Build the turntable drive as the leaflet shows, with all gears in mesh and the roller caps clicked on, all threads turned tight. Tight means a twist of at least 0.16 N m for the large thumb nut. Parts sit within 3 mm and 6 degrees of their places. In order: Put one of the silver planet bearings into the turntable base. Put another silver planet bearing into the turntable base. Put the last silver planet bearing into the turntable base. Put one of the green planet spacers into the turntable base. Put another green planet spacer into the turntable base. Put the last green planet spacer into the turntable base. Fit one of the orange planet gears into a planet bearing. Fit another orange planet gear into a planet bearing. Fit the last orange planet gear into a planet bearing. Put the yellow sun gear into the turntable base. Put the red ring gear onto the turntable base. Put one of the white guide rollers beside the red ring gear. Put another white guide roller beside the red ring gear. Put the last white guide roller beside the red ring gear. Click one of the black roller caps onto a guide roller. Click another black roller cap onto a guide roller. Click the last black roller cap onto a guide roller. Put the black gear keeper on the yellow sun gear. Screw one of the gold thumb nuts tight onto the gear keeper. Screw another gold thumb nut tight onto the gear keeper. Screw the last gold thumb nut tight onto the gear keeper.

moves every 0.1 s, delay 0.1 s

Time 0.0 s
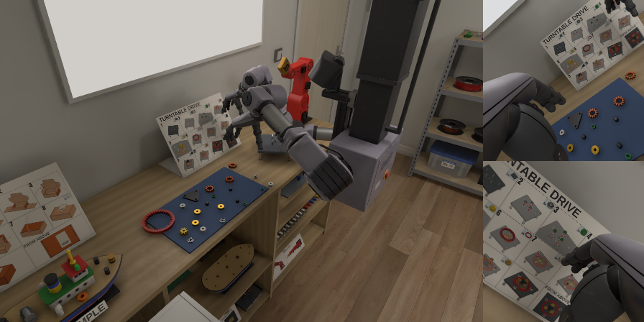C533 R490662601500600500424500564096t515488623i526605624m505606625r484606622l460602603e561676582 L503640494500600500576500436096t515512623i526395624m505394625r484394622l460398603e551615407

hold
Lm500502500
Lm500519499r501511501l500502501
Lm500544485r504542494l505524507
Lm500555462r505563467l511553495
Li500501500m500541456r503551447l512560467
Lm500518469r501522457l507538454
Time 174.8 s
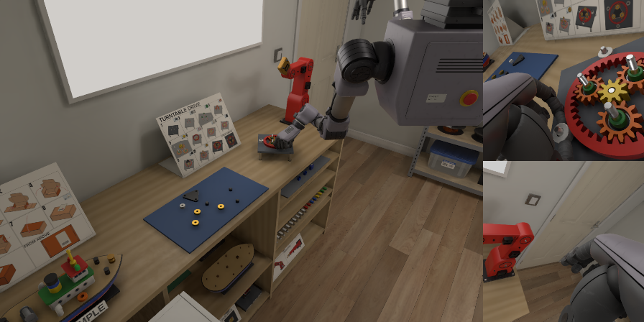C533 R630562629500600500500500600096t515488623i526605624m505606625r484606622l460602603e661576563 L552709595496600499593504537008t515470608i522441609m505455563r488457556l472460551e588642526

L501501499
L499500498
hold
L499499499
L498499500
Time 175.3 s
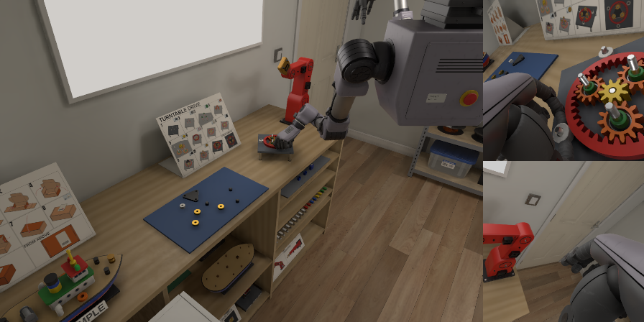C533 R630562629500600500500500600096t515488623i526605624m505606625r484606622l460602603e661576563 L552709595497600499593503537008t516470608i522441609m505455563r488457556l472460551e588643526

hold
L499501500
L500502500
hold
L500503499
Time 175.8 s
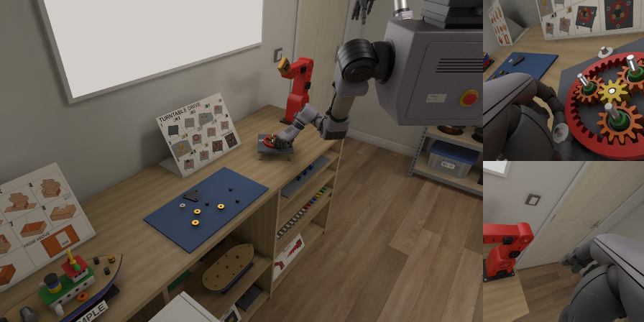C533 R630562629500600500500500600096t515488623i526605624m505606625r484606622l460602603e661576563 L552709595496600499593504537008t515471608i522441609m505455563r488457556l472460551e588642526

hold
L499501500
L499500501
hold
L499499501
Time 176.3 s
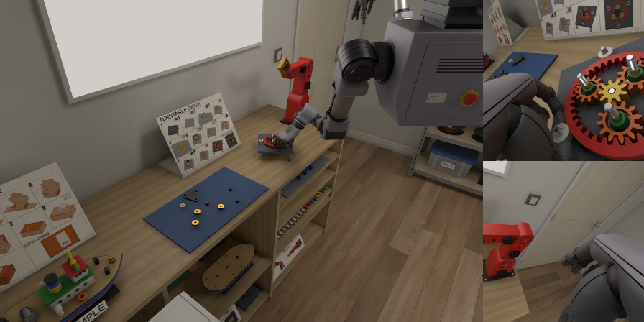C533 R630562629500600500500500600096t515488623i526605624m505606625r484606622l460602603e661576563 L552709595497600499593504537008t515470608i522441609m505455563r488457556l472460551e588642526

L500498501
L500499501
L500501501
hold
L500502501
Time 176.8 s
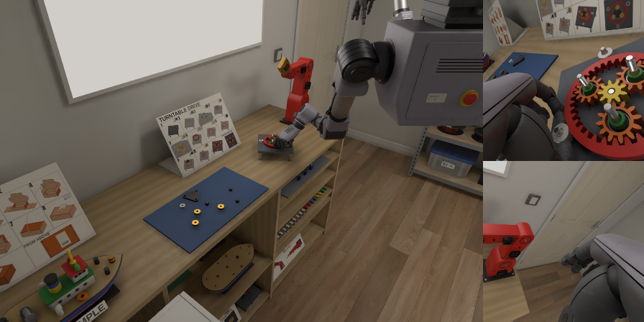C533 R630562629500600500500500600096t515488623i526605624m505606625r484606622l460602603e661576563 L552709595496600499593504537008t515470608i522441609m505455563r488457556l472460551e588642526

hold
L501501501
L501500500
hold
hold
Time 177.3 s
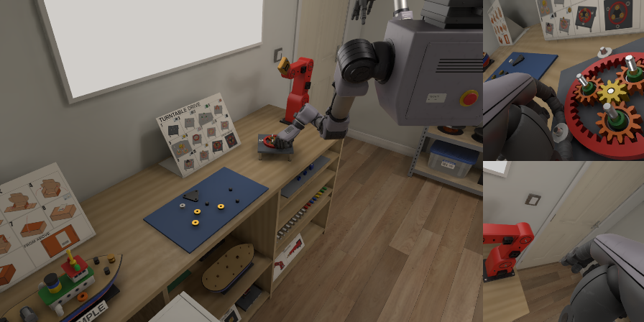C533 R629562629500600500500500600096t515488623i526605624m505606625r484606622l460602603e661576563 L552709595496600499593504537007t515470608i522441610m505455563r488457556l472460551e588642526

L501501500
L501502500
hold
L501502500
L502501500
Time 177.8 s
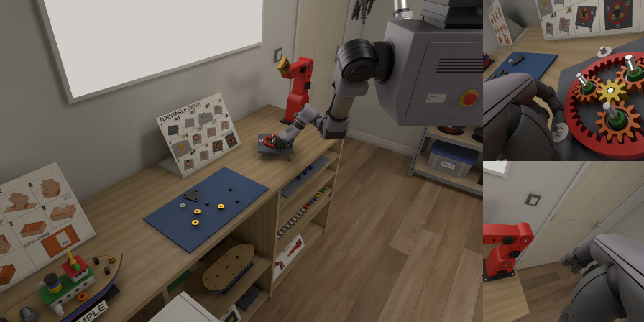C533 R629562629500600500500500600096t515488623i526605624m505606625r484606622l460602603e661576563 L552709595496600499593504537007t515470608i522440610m505455563r488457556l472460551e588642526

L502500499
L501500499
L500501499
L500502499
hold
L500503499t501495499i500507496
L501502499
